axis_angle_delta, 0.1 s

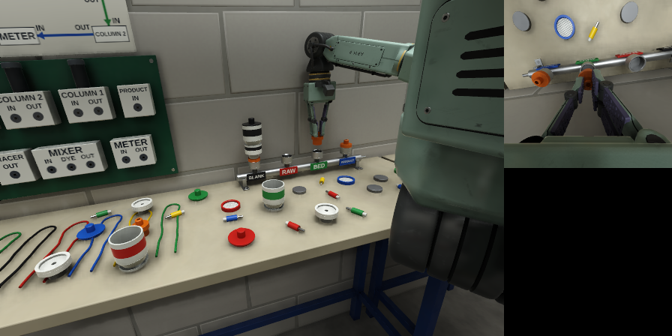R 771 -172 149, 0 0 -100, 17 99 0, 13. Base. Camera 109 229 316, 91 -24 -35, -28 -96 -7

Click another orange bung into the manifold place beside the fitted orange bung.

position: 0.0 0.0 -1.7; gripper: 0.7
base: 0.0 0.0 0.0
